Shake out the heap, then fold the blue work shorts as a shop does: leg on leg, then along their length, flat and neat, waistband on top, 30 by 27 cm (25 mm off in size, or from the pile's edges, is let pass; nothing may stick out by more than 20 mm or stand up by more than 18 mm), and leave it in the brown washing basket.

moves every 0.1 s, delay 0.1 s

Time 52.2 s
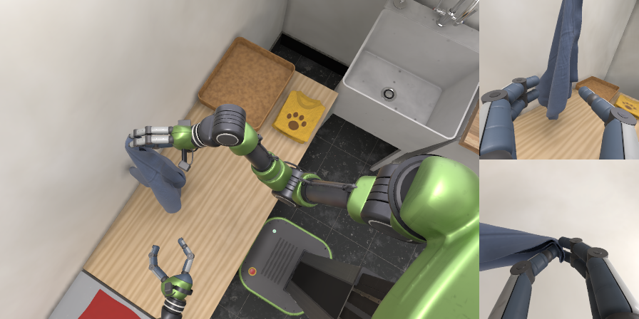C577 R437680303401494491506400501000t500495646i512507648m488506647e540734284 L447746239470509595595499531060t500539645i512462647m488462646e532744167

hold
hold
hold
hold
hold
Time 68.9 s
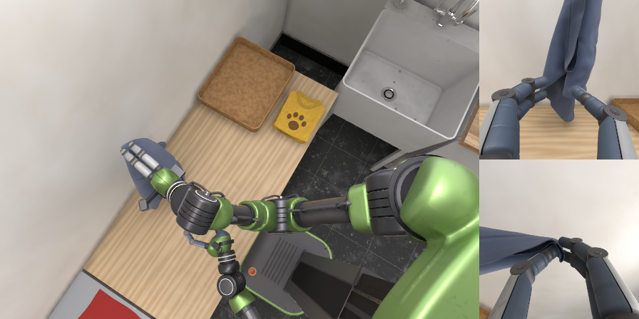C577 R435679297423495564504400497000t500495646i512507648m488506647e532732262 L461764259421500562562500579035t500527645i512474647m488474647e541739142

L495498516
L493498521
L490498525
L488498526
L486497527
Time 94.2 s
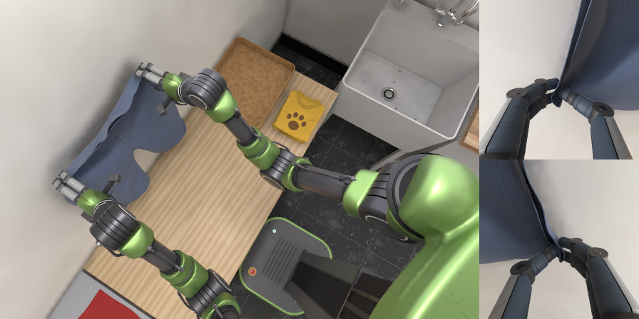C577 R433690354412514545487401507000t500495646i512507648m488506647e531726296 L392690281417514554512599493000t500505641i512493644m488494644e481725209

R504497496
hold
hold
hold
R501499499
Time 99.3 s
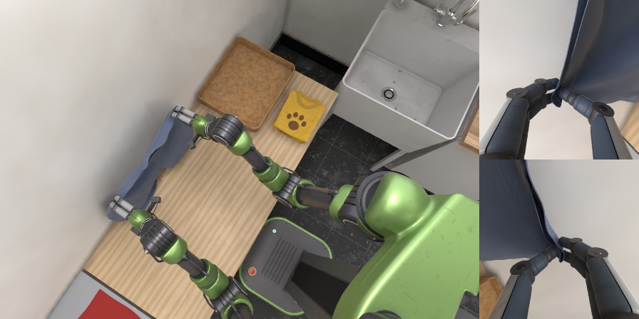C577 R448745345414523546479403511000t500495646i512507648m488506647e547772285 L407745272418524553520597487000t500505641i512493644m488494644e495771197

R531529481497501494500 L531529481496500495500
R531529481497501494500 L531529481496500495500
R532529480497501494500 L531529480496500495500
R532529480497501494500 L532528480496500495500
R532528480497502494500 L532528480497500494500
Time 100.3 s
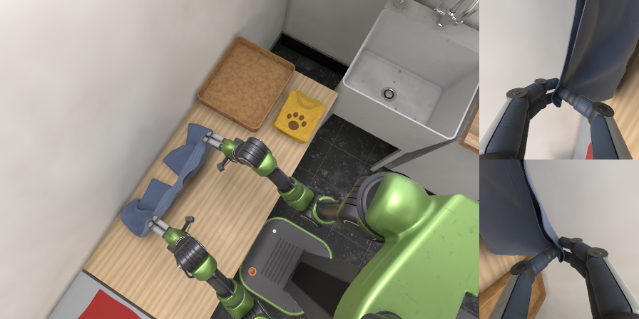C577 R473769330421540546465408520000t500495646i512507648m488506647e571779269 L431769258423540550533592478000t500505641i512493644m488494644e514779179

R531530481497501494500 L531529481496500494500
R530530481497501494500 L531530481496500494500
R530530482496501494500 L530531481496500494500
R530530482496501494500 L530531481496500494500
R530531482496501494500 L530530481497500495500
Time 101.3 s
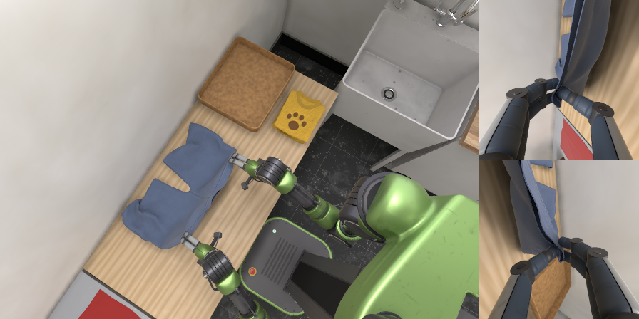C577 R496794317429556543452417529000t500495646i512507648m488506647e595777253 L455794244430556545547583469000t500505641i512493644m488494644e530779158

R530531482496501494500 L530531481496500494500
R530531482497501494500 L530531481496500494500
R530531482497501494500 L530531481496500494500
R530531482496501494500 L530531482496500494500
R529531482496502494500 L529531482497500495500
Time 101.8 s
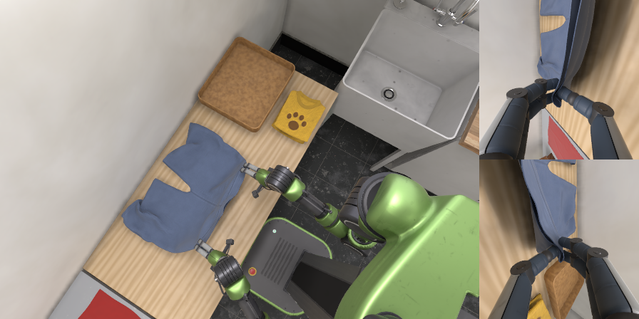C577 R508806310435563541446423533000t500495646i512507648m488506647e605774246 L466806237435564541553577465000t500505641i512493644m488494644e535776147

R529531482496502495500 L529531482496501494500
R529532482496502495500 L529531481496500494500
R530531482496501495500 L530531482496500494500
R530531482496501494500 L530531482496500494500
R530531482496501494500 L530531482497500494500
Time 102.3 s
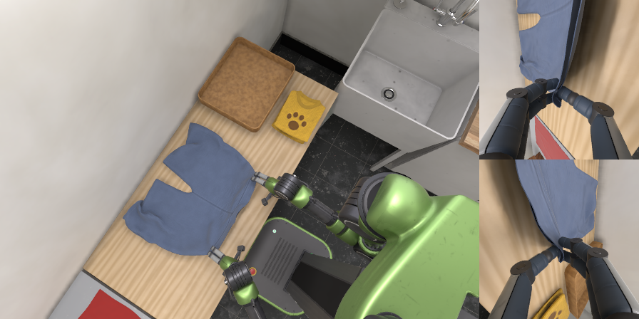C577 R519819304440570539442429539000t500495646i512507648m488506647e614769240 L478819230440570538559571462000t500505641i512493644m488494644e537773138

R530531482496501494500 L530531482496500494500
R530531482496502494500 L530530481496500494500
R530531482496502494500 L530530482496500494500
R529529483496502494500 L528529482496500494500
R526527484496501494500 L526527484496500494500
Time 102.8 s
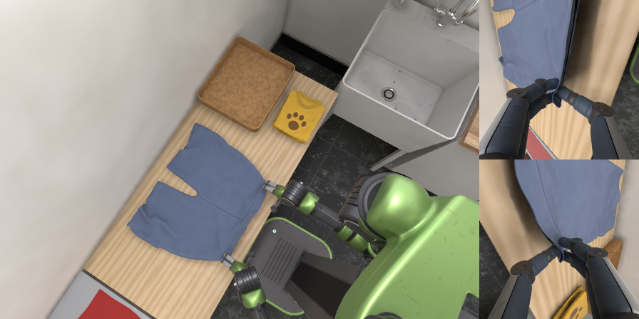C577 R531831297447576536437436543000t500495646i512507648m488506647e620765235 L490831224446577534564564458000t500505641i512493644m488494644e536771130

R522523487496501494500 L522523486496501494500
R518518489 L518518489
R512511493498501497500 L512511493498500497500
L506505496499500498500
L503502499
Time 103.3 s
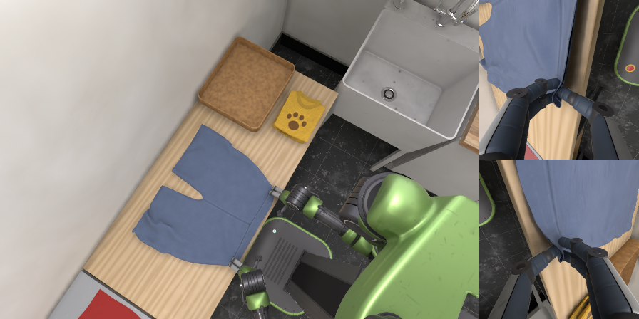C577 R538838293452580534434441546000t500495646i512507648m488506647e622763233 L496838219450581532567559456000t500505641i512493644m488494644e534769127

hold
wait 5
L499500501
hold
hold
hold
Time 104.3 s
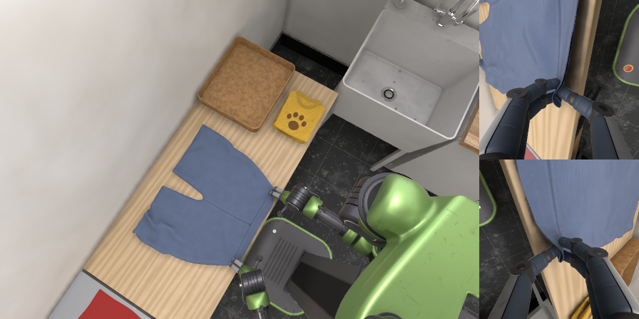C577 R538838293452581534434441546000t500495646i512507648m488506647e622763233 L496838220451581532568559456000t500505641i512493644m488494644e534770128

R500500500
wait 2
R500501500t500527482i500478488m500481489 Lt500484492i500515493m500513494
Rt500510492i500493494m500495495 Lt500498499i500502498m500501499
Rt500488498i500510498m500512499 Lt500514503i500488501m500487502
Rt500480500i500516499m500518500 Lt500520504i500483502m500483502
Rt500478501i500518501m500519501 Lt500521504i500482502m500482502
Rt500487501i500512501m500512501 Lt500511502i500490501m500490501
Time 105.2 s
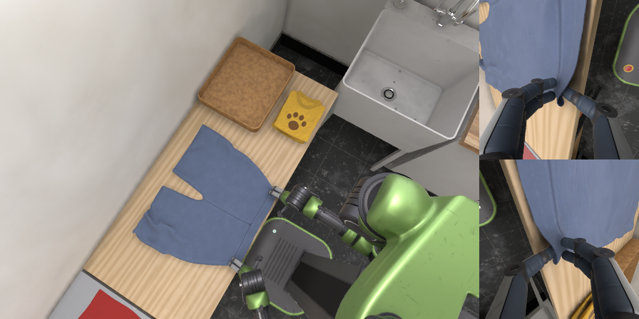C577 R538838293452581534434441546018t500482645i512517646m488518646e622763233 L496838220451581532568559456020t500519644i512482646m488482646e534770128

Rt500496501i500504501m500504501 Lt500503501i500497501m500497501
hold
Rm500499500
Rt500498501
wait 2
R507497497t500497500 L507496496
R514492492 L515492491
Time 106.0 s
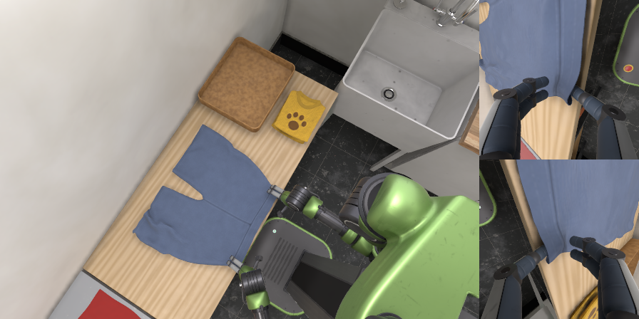C577 R538838293452581534434441547031t500476646i512524647m488524646e622763233 L496838220451581532568559456032t500525646i512476647m488476647e534770127

R520484488 L522484487
R521475487t500501500 L524476485
R516464490 L520465488500499500500
R509458495500501501500t500501500 L512459493501497499500i500499500m500499500
R499464498499502502500 L502466498501492498500
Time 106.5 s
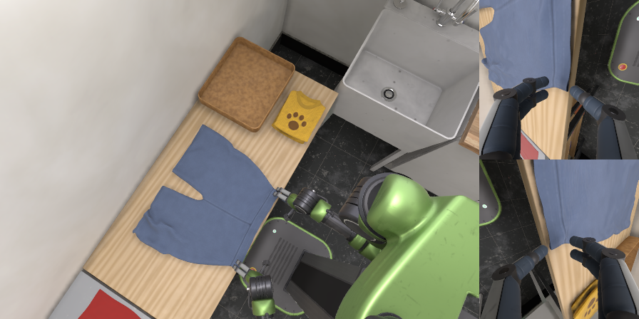C577 R545830288452581534434441547033t500475646i512524647m488524646e628756227 L504830215450581532568559456032t500525646i512476647m488476647e527766120

R490475501499503504500t500499500i500501500m500501500 L493480502501486496500t500501500
R481487502499504505500 L486492505501481495500
R474492502499504505500t500499500 L480497507501479495500i500499500m500499500
R468496501498504505500t500499500i500501500m500501500 L474499507501479495500t500501500
R464497499498505505500t500499500i500501500m500501500 L471499506502479495500t500501500i500499500m500499500
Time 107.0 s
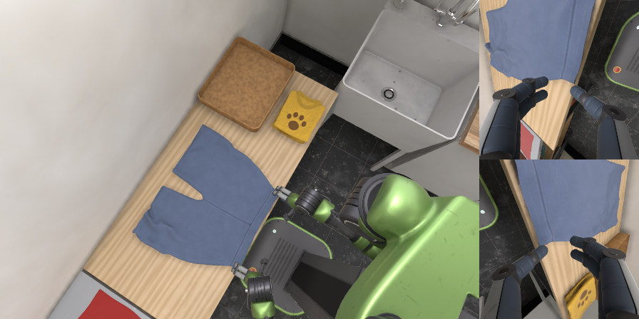C577 R540821289449579535439438550034t500474646i512525647m488525646e629758233 L500823216449583523578555472034t500526646i512475647m488475647e533768125

R463497496498505506500 L468500506502479495500
R464497493498505506500t500499500i500501500m500501500 L468500505502479494500t500501500i500499500m500499500
R468497490497504505500m500501500 L469500503502479494500t500501500
R471497487496504504500t500499500i500502500m500502500 L469498502503479495500t500502500i500498500m500498500
R472496484495504504500t500499500i500501500 L469498500503479495500t500501500
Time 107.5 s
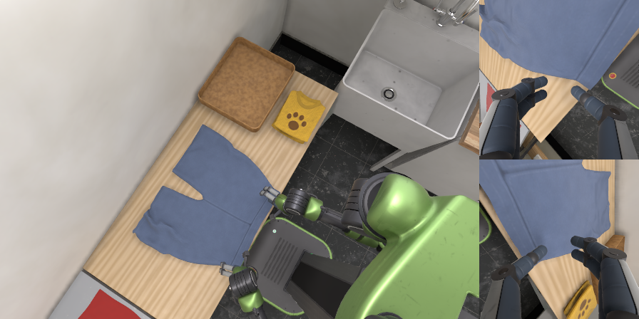C577 R526820286446576537447436556037t500472646i512526647m488526647e627764247 L488823217451587511587549497037t500528646i512474647m488474647e541772137

R472496482495504504500t500499500i500501500 L468498498503479495500t500501500
R472496481495504504500t500499500 L466497496503479495500
R472496480494504504500t500499500i500501500m500501500 L465497495503479496500t500501500i500499500m500499500
R472496478494504504500t500499500 L465497493503479496500
R472496477494504503500t500498500i500502500m500501500 L465497491503478496500t500502500i500499500m500499500
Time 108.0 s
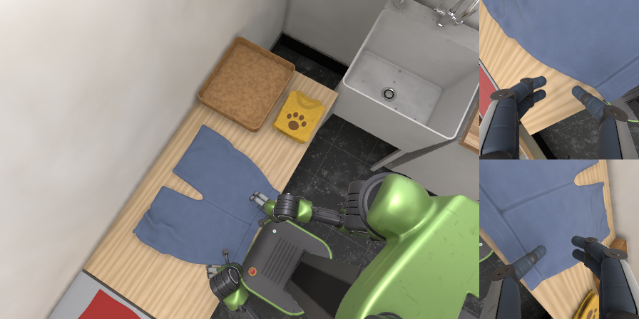C577 R515819279445576535454437563040t500471646i512528647m488528647e622769257 L476822216456590501587543524040t500529646i512472647m488472647e542775148

R473497475494504503500m500501500 L466496488503479495500t500501500
R474497474493504502500m500501500 L466496485503479495500t500501500i500499500m500499500
R476498471493504501500m500501500 L465496483504479496500t500501500
R478498467492504500500t500499500i500501500m500502500 L464496481504479496500i500498500m500498500
R480499464492504500500m500501500 L463496479504479497500t500501500
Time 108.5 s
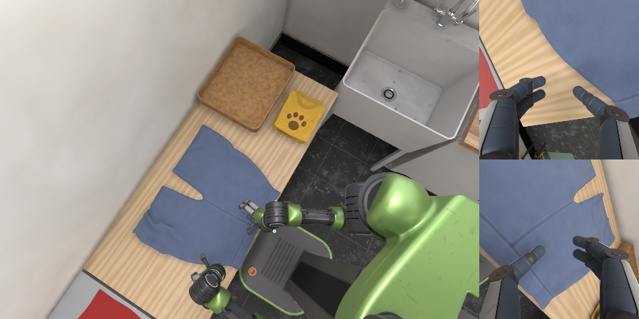C577 R505818269445577531459442571043t500469646i512529647m488529647e613773265 L462821210462592494579536550042t500530646i512471647m488471647e539778158

R482498461491503500500t500499500i500502500m500502500 L463496477504479496500t500501500
R485499459491503500500t500499500m500501500 L463496475504479496500t500501500
R486499458491503500500t500499500m500501500 L463495473505479496500t500502500i500499500m500499500
R487499457491503499500t500499500m500501500 L464495470505479497500t500501500
R489499456491503498500t500498500i500501500 L465495467505479497500t500502500i500498500m500498500
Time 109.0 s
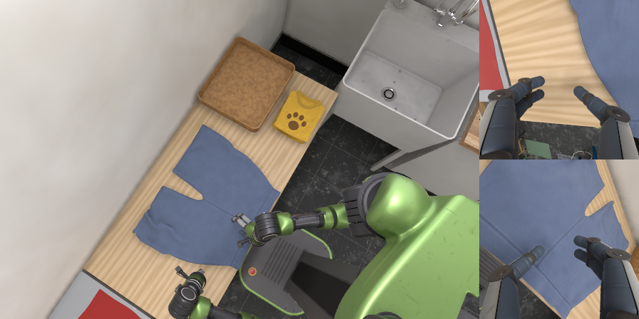C577 R498817254446580525463451579046t500468646i512531647m488531647e605776270 L448820201470595490563528572045t500532646i512469647m488469647e532779165

R491499454491503497500m500501500 L466495464505479498500t500501500
R494499451491503496500i500502500m500502500 L468495460505479498500t500501500
R496500449491503495500 L469495457505479498500t500501500
R499500446490503495500t500499500 L470494454505479498500i500499500m500499500
R503500445490502495500 L471494452505479498500t500501500
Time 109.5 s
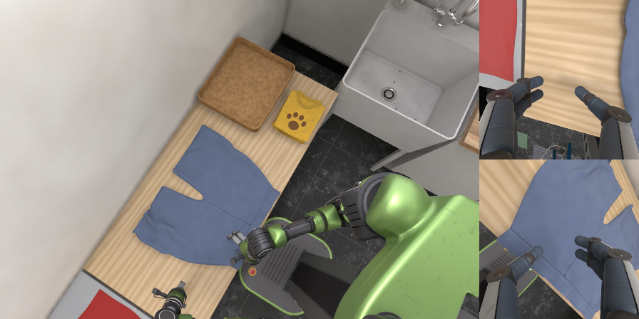C577 R495818235451586518465462585049t500467646i512533647m488533647e594778271 L435818186477597489541520589048t500533646i512468647m488468647e524780168

R506499444490502495500t500498500i500501500m500501500 L473493450505479498500t500502500i500498500m500498500
R510499445491502494500 L475493449506479498500
R513499446491502493500i500502500m500502500 L477493449506479498500
R516499446491502492500 L480493447506479499500
R519499446492501491500t500499500 L483492444505479499500t500501500i500499500m500499500
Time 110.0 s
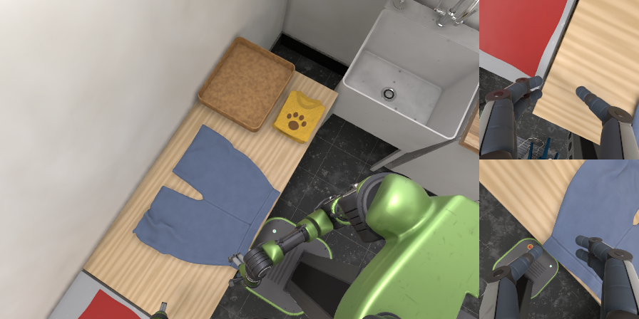C577 R498818213459591509465475590052t500465646i512534647m488534647e586779269 L425816167483598492514511598052t500535646i512466647m488466647e514779167

R522497444492501490500m500501500 L487491440505480499500
R525497444492501490500t500498500i500501500m500501500 L491491438505480499500t500502500i500498500m500498500
R527496445492501490500t500499500 L494492438505481500500t500501500
R527497449493501491500m500501500 L497492441505482500500
R525497456494500492500 L499493449504485500500
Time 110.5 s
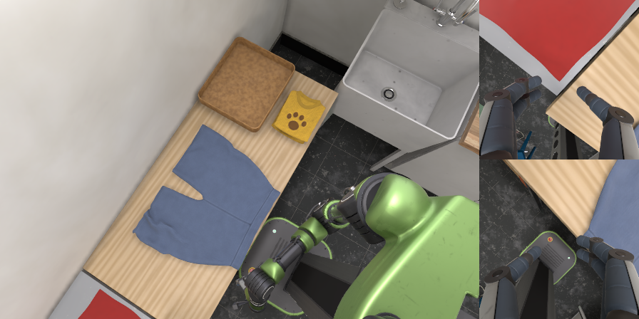C577 R507817192471596500464489593054t500464646i512535647m488535647e579780265 L420813143486599495487503599054t500537646i512465647m488465647e507778161

R521498465495500494500 L500493460503488500500
R515498478496500496500 L501495474502492500500
hold
hold
hold
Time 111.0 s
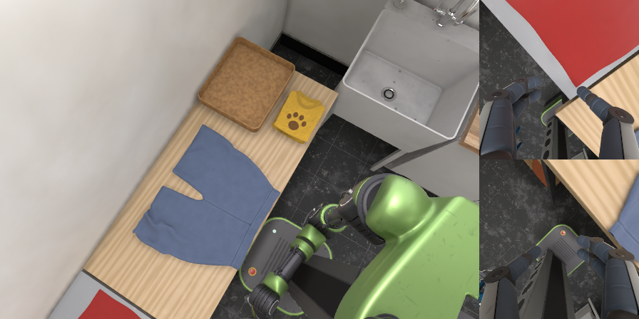C577 R514816180478597495464496593055t500464646i512535647m488535646e577780262 L420811130486599497474499597055t500536646i512464647m488464647e504777157

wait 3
R501500501
L502499501
hold
R502500501
hold
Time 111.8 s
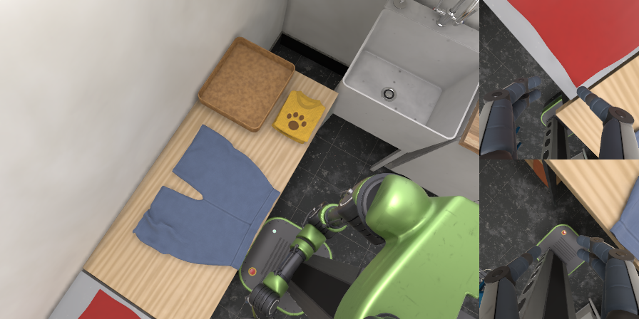C577 R514817180478597495464497593055t500464646i512535647m488535646e577780262 L420811130486599497474499597055t500536646i512464647m488464647e504777157

hold
hold
B500500499
B500501494
B501502484
B502504471
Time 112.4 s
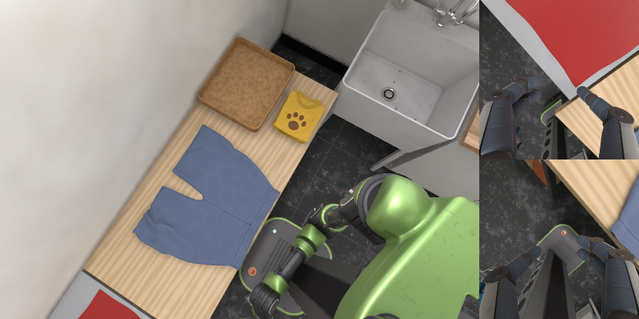C577 R513817181478597495466497594055t500464646i512535647m488535646e578780262 L418811133486599497476499597055t500536646i512464647m488464647e503777158

B504506458
B505508447
L500499500 B505509438
B505510431
B506511424
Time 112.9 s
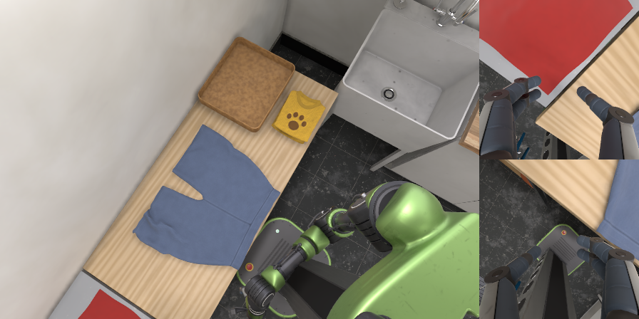C577 R505817190477597500485497599055t500464646i512535647m488535646e584780257 L403811161486599500495499600055t500536646i512464647m488464647e491777169

B507511420
B507511418
B507511418
B507511420
B506511424
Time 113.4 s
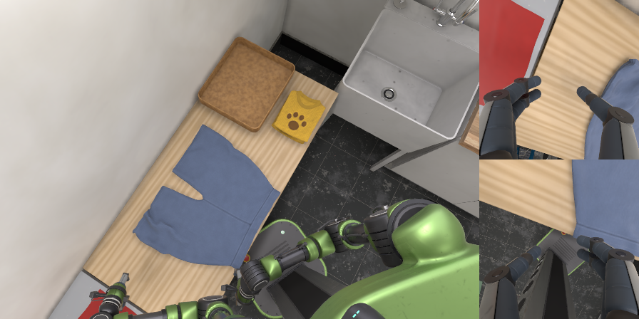C577 R497817206478597506514497599055t500464646i512535647m488535646e592780248 L391811207487599504524499597055t500536646i512464647m488464647e478777190

B505510430
B505509438
B504507447
B503506458
B502504470
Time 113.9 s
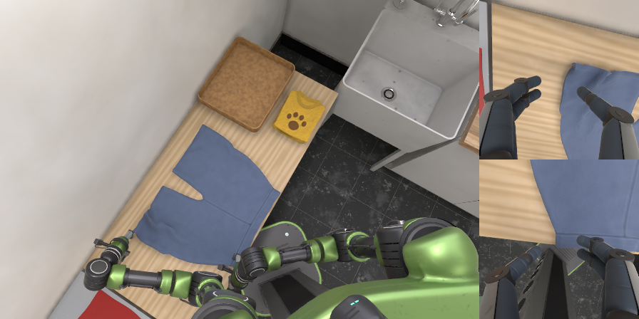C577 R495817218480597510534497594055t500464646i512535647m488535646e596780239 L390811242488599507544499590055t500536646i512464647m488464647e472777207

B502503482
hold
hold
hold
hold
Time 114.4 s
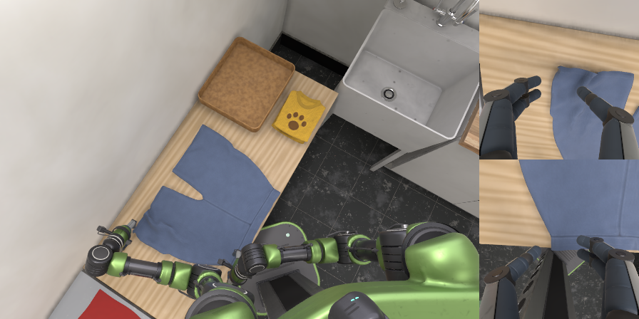C577 R494817220480597511537497593055t500464646i512535647m488535646e596780238 L391811247488599507547499588055t500536646i512464647m488464647e471777210

hold
hold
R501504499 L501505500
R501509498500501500500t500501500i500499500m500499500 L501511500500501500500t500499500i500501500m500501500
R501516498499502500500 L502519500
R501521497499503500500m500499500 L502526500500502500500
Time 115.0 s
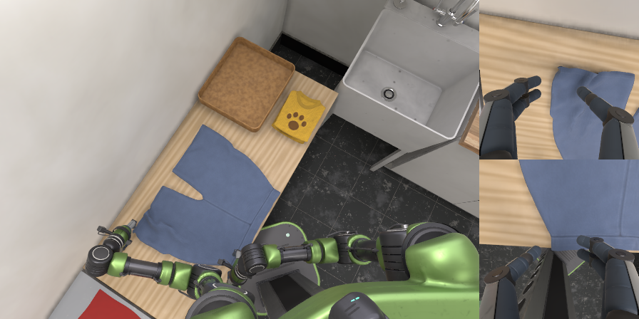C577 R494818220481597511537497593054t500464646i512535647m488535647e596780238 L391813247488599507547499588054t500536646i512465647m488465647e472777210

R500525497499504500500t500504499i500497499m500497499 L502532501500502500500t500496499i500504499m500504499
R500528497499504499500t500502500i500498500m500498500 L502536501500503501500t500498500i500503500m500503500
R500530497498504499500t500504500i500496500m500497500 L501537501499503501500t500495499i500504499m500504499
R501530496498504499500t500501500i500499500 L501538501499503501500t500499500i500501500m500501500
R501529496498504500500t500504500i500497500m500498500 L501536501500503501500t500497500i500502500m500502500
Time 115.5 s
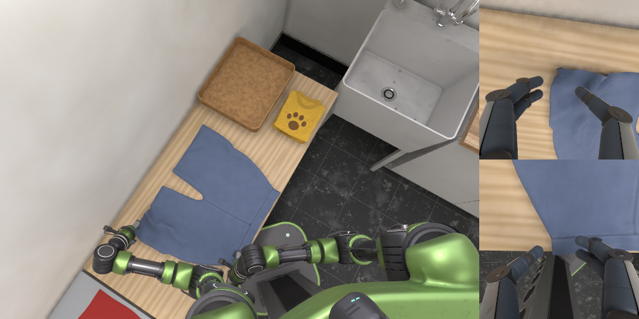C577 R494828219482598510542498591048t500467645i512532647m488532646e597780238 L391826248488599507550500587047t500532645i512468646m488468646e473777210

R501527496499504500500t500501500i500499500m500500501 L501534501500503500500t500500501i500500501m500500501
R501523497499504500500m500499500 L502528501
R501518498t500499500i500501500 L502522500500502500500
R500511499 L502514500
R501506499
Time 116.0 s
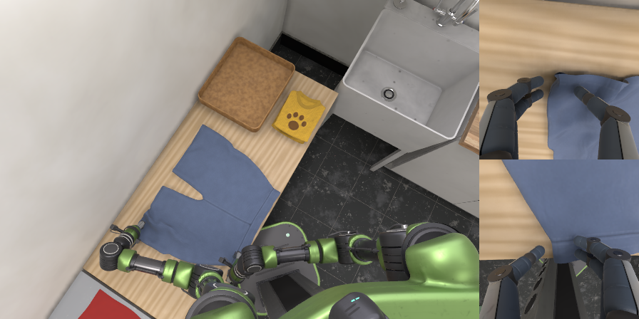C577 R494838218483598510546499589045t500469645i512531647m488531646e597780238 L391838248488599507553500585046t500532646i512468647m488468647e472777210

hold
hold
hold
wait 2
R500501500 L500500500
R500502500
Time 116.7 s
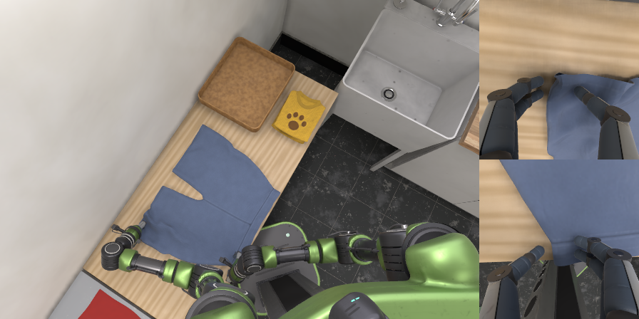C577 R494839218483598509547499588046t500468645i512531647m488531646e597780238 L391840248488599507553500585046t500532646i512468647m488468647e472777210

R500503500
L501500499
hold
L501501499
R501501499
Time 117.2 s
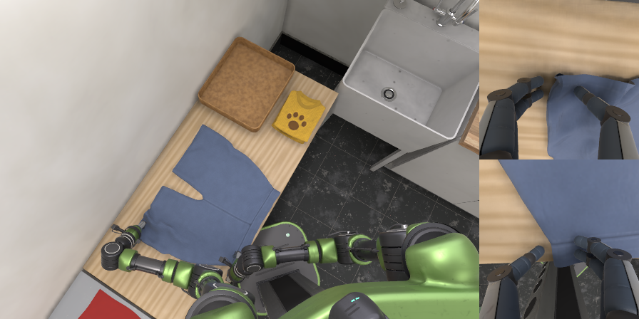C577 R494840218483598510547499588046t500468645i512531647m488531646e597780238 L391840248488599507553500585046t500532646i512468647m488468647e472777210

hold
hold
R501501500m500501501 L501500500
hold
hold
L501500500
Li500501499
Lm500501499
Lt500500499
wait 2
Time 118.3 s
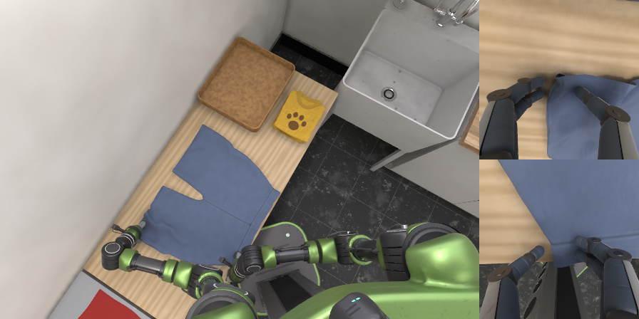C577 R494840218483598510547499588046t500468645i512531647m488531647e597780238 L391841249488599507553500585045t500532645i512470646m488469646e472777210

R500501500500500499500 Lt500501500
R500502500500501497500 L501500499
R500502499500501495500
R500501499500501494500 L501501499
R500501499501501494500 Lm500499501
R501501500501500494500 Lt500500501
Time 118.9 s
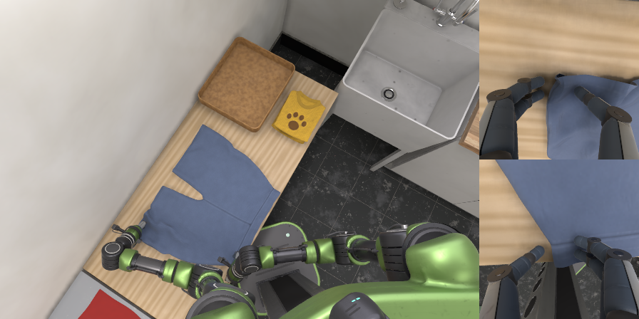C577 R493840218489599510547496588046t500468645i512531647m488531647e593779238 L391841248488599507553500585045t500532645i512470646m488470646e472777210

R501501500501500495500 L501501500
R501501500
R501502500m500501500 L501501500m500498501
hold
hold
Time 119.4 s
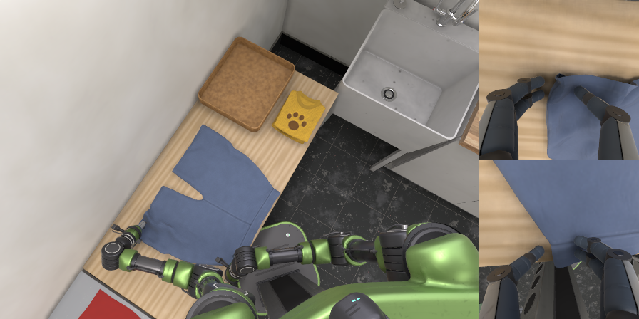C577 R493841218494599511547493588046t500469645i512531647m488531647e591779237 L391841248488599507553500585045t500532646i512470646m488470646e472777210

Lm500498501
Rt500501500i500498500m500498500 Lt500497499i500501500m500501500
Rt500506499i500495499m500495499 Lt500494499i500504500m500504500
Rt500511498i500491498m500491498 L501500500t500490498i500506499m500507499
Rt500513497i500490498m500489498 L501500500t500491498i500507499m500508499
Rt500512497i500491498m500489498 Lt500490497i500508498m500510498
Rt500495502i500503501m500501501 L501500500t500505502i500499501m500499501
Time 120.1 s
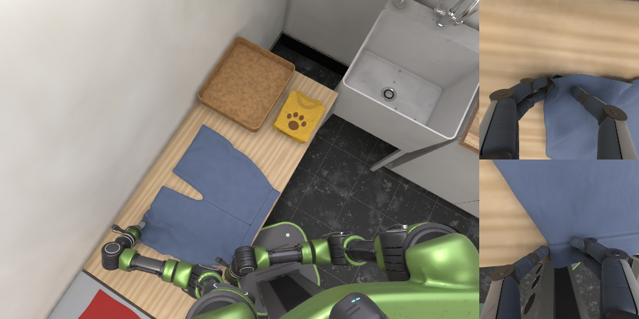C577 R493841218494599511547493588027t500479643i512522645m488524645e591779237 L391841248488599507553500585030t500523644i512476645m488476646e472777210

Rt500496503i500503502m500502501 L501500499t500503502i500499501m500499501
R501501499t500499501i500500501m500500501 L501500499t500499501i500501501m500501501
Rt500503500m500498500 L501501499m500502500
Rt500502500m500498500 Lm500501500
R501502500i500499500m500499500 Lm500501500
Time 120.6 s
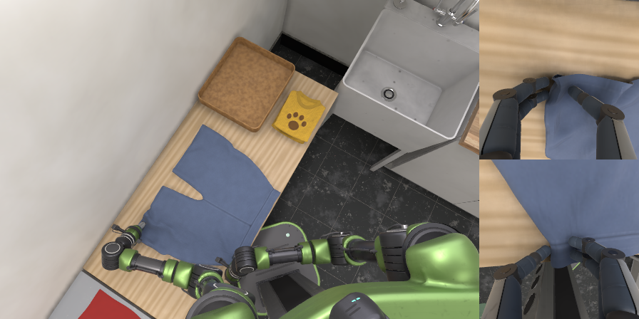C577 R493841218494599511547493588026t500479644i512522646m488524646e591779237 L391841248488599507553500585026t500521645i512478646m488478646e472777210

Rt500499501 Lt500500501
Rt500501500m500498500
Lt500502501i500499501m500500501
R501501500t500504499i500496500m500495500 Lt500499500i500501500
Rt500510497i500492498m500491498 Lt500495498i500504499m500503499
Rt500513495i500490497m500488497 Lt500491497i500507498m500506499
R501502499t500509497 Lt500493498
Rt500507498i500494498m500491498 L501500500t500491497i500508498m500508498
